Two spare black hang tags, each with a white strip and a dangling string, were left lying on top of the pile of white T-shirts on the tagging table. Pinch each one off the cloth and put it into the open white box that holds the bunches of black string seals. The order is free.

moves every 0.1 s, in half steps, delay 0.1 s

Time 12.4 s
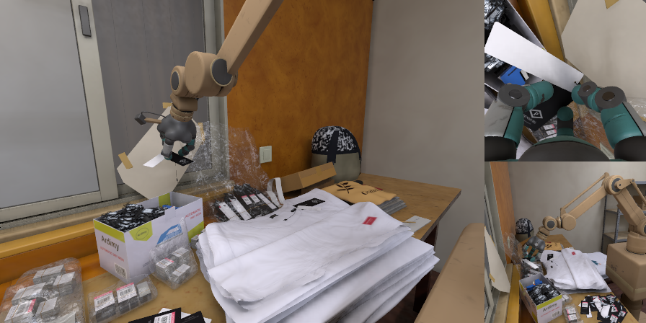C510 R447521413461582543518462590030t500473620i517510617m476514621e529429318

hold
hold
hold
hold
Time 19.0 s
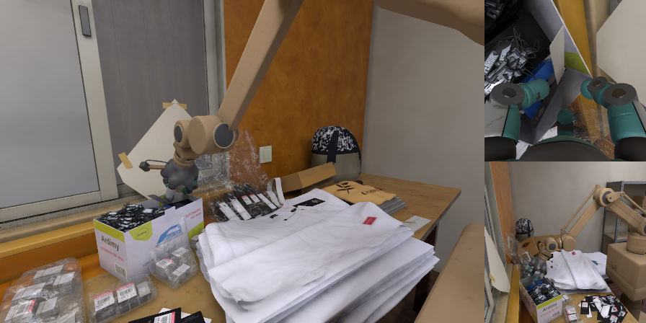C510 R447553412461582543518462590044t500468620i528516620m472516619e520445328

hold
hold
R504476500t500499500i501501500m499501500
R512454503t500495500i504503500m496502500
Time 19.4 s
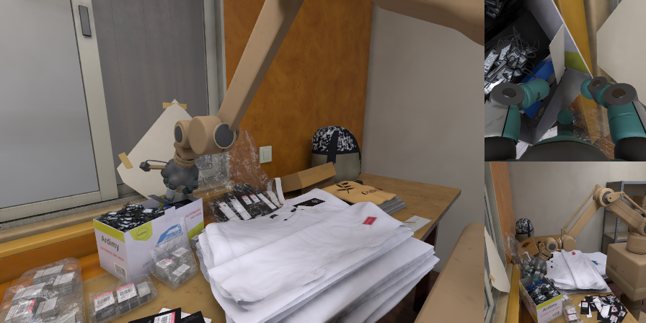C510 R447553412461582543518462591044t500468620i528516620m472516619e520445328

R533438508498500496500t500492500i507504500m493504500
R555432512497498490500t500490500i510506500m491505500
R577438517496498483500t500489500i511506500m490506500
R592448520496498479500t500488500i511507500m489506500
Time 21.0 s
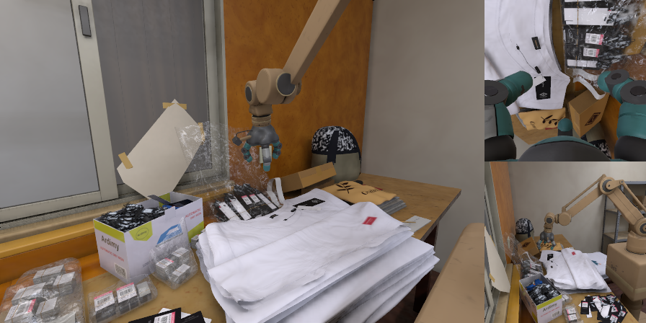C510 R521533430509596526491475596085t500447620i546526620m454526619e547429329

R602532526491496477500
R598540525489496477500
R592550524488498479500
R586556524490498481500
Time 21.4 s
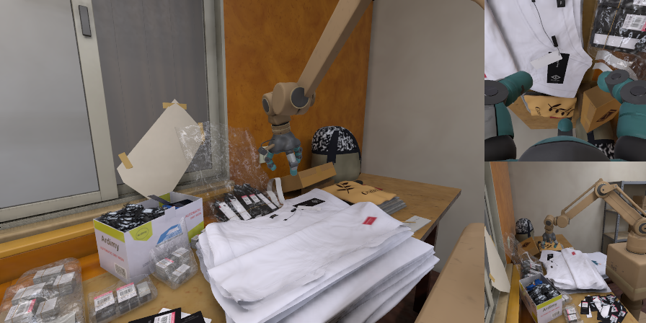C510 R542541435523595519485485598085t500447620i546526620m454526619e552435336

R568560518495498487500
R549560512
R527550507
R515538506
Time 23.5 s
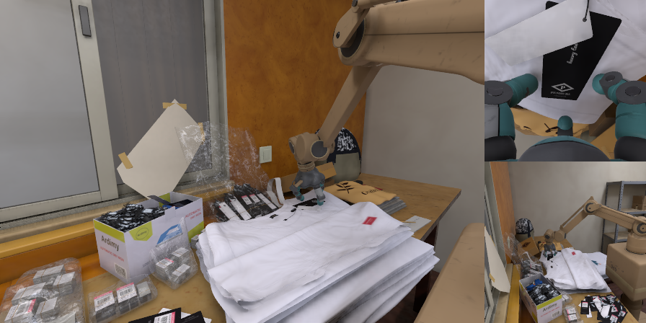C510 R569574449529594517481488597072t500454620i540523620m460523619e561464355

R498504500
hold
R500500500
hold
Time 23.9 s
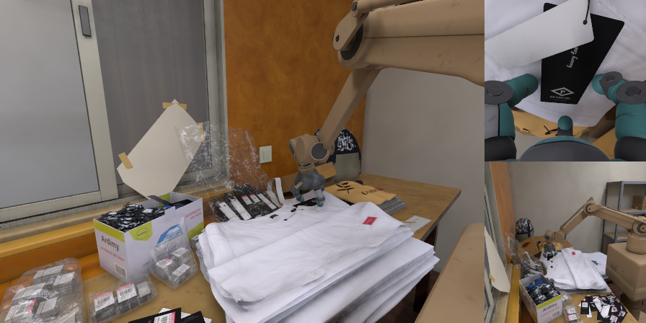C510 R569575449529594517481488597072t500454620i540523620m460523619e561466355

hold
Rt500503500i498499500m502499500
Rt500506500i495497500m505497500
R500502500t500509500i492495500m508495500
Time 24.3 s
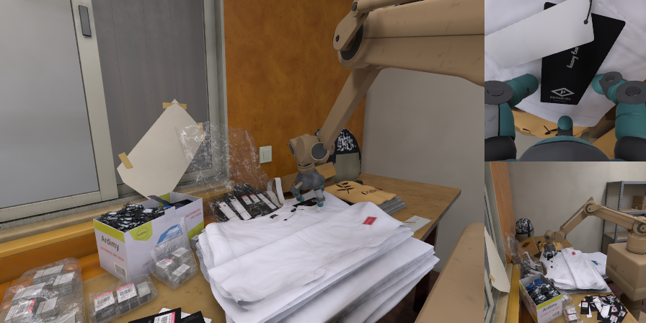C510 R569575449529594517481488597071t500455620i539523620m460523619e561466355

Rt500511500i490494500m510494500
Rt500510500i489494500m510494500
Rt500498499i489493499m510494500
Rt500504498i496497498m503498499
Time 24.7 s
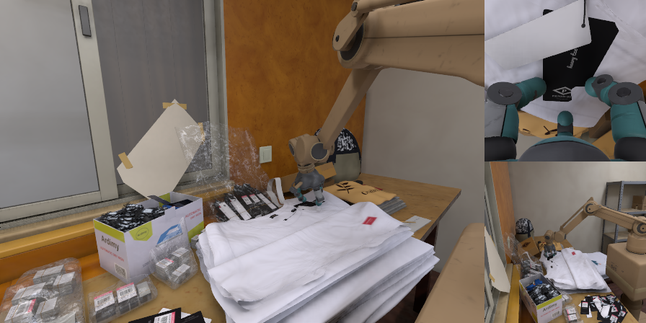C510 R569576449529594517481488597051t500464620i532518620m470517620e561466355

Rt500507498i495497497m504498498
Rt500508499
hold
hold
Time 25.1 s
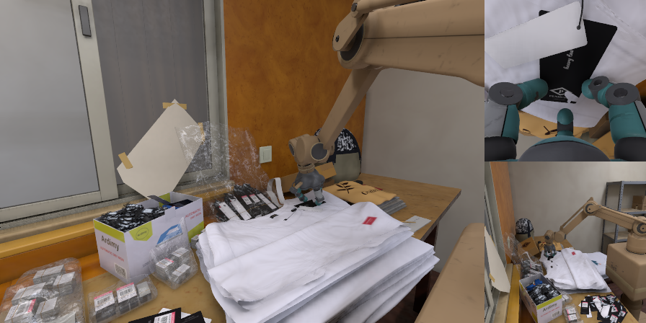C510 R569576449529594517481488597044t500466620i529517619m474515618e561466355

R500502500
hold
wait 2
R502504500
hold
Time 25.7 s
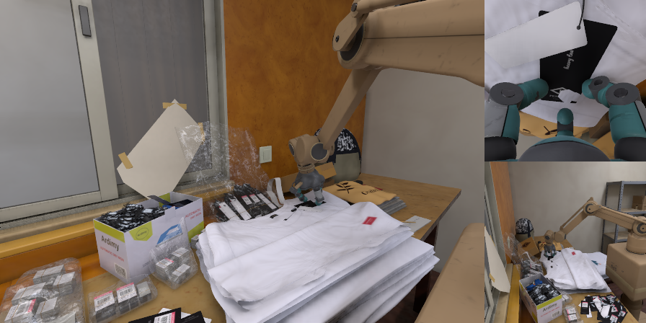C510 R569576449529594517481488597044t500466620i529517619m475515618e561466355

hold
R500500502
R500496502
R500488500502500500500
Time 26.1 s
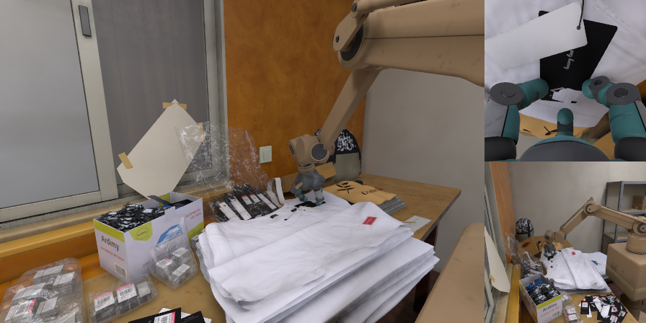C510 R569576449529594517481488598044t500466620i529517619m475515618e561466355

R500478500504504504500
R500468498507508511500
R502462498508514517500
R502458498510516519500
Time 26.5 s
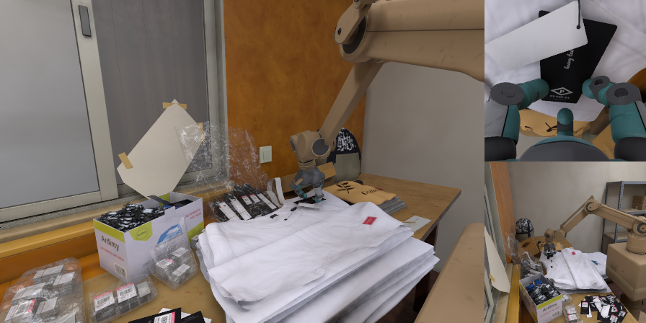C510 R569572450526595519485485598044t500467620i530517619m475515618e562462354

R502456500510518521500
R502458500508516521500
R500464500508514519500
R500472500506512515500
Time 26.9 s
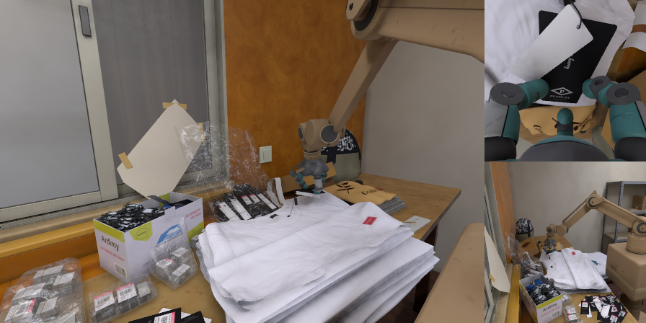C510 R569563449514596522499478597044t500467620i530517619m475515618e566454350

R500484498503506508500
hold
hold
hold
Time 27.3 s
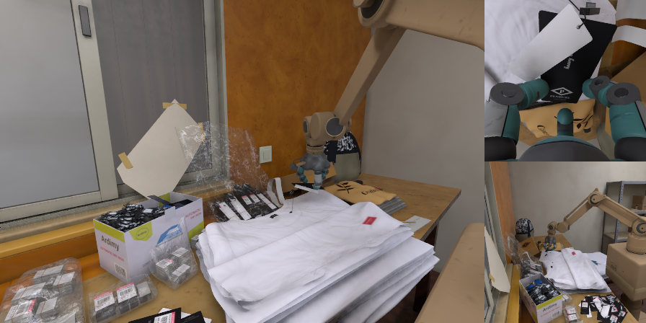C510 R569559449509597524506475597044t500467620i530517619m475515618e567450349

hold
hold
R498472500
R494444497
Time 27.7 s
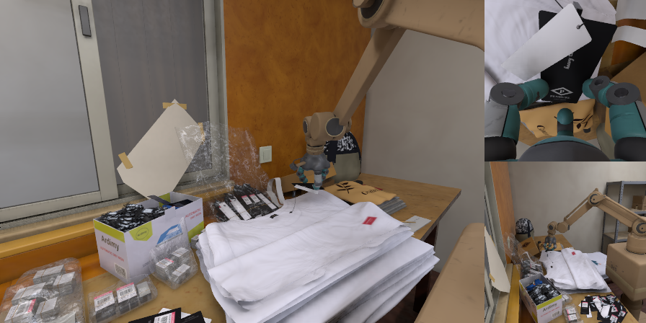C510 R569559449509597524506475597044t500467620i530517619m475515618e567450349

R483420492500494500500
R467410490500488500500
R449410486498484500500
R434418480498482500500
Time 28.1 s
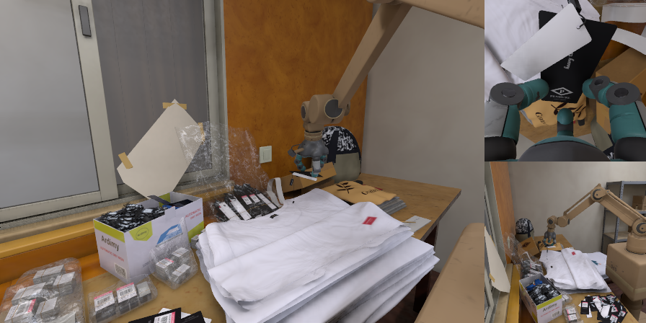C510 R565544448508597525502475597044t500467620i530517619m475515618e566441343

R420432475500482500500
R413444472500484500500
R407456471500484498500
R404464473500482498500
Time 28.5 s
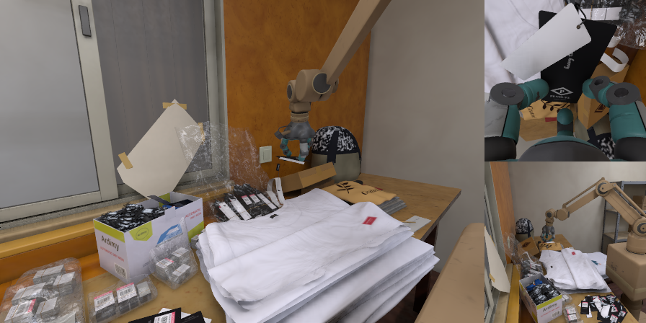C510 R549530444505597524490476597044t500467620i530517619m475515618e560432335

R401470471500482500500
R401476471500482500500
R399482468500482500500
R399486470500484500500
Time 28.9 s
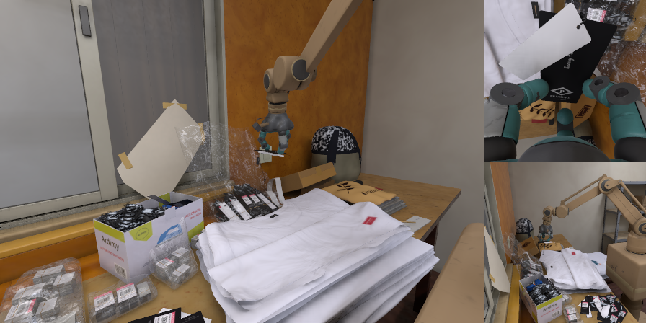C510 R529523438503597525477476594044t500467620i530517619m475515618e553428330

R399490470500484500500
R397492468500482500500
R397496468500482500500
R397498468500482500500
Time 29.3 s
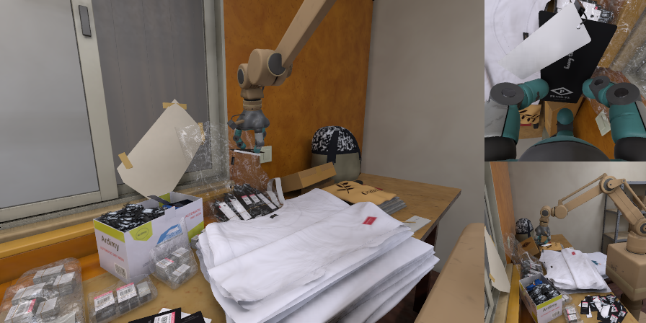C510 R507521431501597525466476591044t500467620i530517619m475515618e545428327

R399500470500482500500
R399500470500482500500
R399502468500484500500
R399504468500484500500
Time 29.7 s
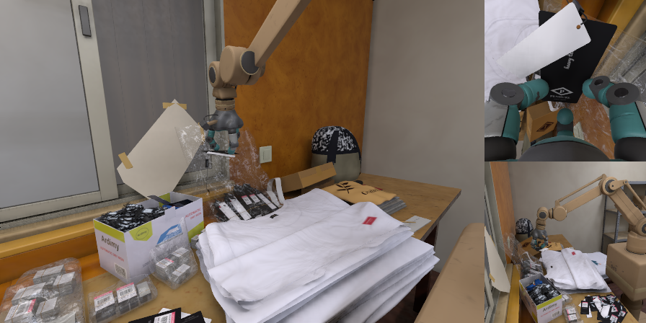C510 R485521425498597525454477586044t500467620i530517619m475515618e537430325

R399506468500482500500
R399508470500482500500
R401508471502488500500
R407508471502492500500
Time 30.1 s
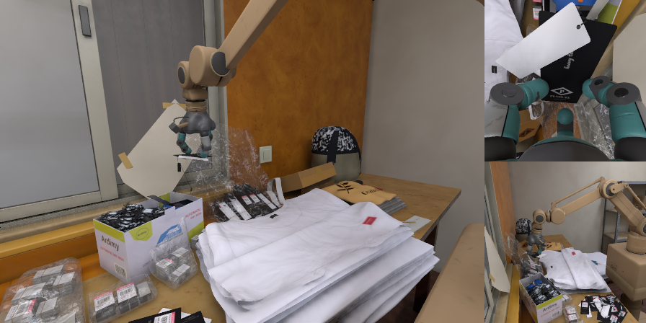C510 R464522419495597525444477579044t500467620i530517619m475515618e528435324

R420506475
R438504481500498502500
R455504487
R471502491
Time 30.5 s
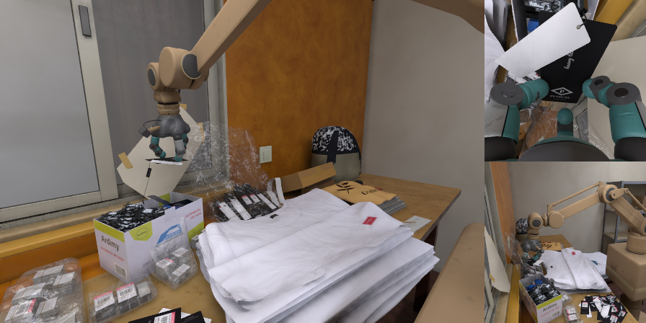C510 R446524414495597525441477577044t500467620i530517619m475515618e519441324

R485502494
R496500498
hold
hold
